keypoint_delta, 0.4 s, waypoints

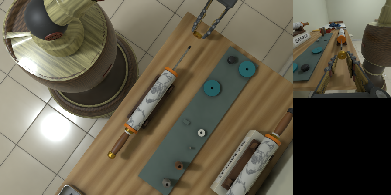R 192 1285 365, -55 34 -76, -81 0 58, 32. Base. Camera 1352, -1 100 9, 100 1 0

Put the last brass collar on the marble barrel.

R441504415495501503506501495 B500500500
